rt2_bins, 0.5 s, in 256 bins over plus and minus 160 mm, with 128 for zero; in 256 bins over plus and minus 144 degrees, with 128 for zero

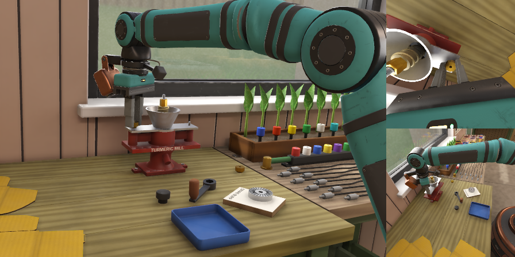R 842 327 135, 0 0 -100, -68 73 0, 23. Camera -184 552 372, 91 -34 -23, -34 -94 7

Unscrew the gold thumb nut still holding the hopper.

0 128 128 128 128 128 181 255
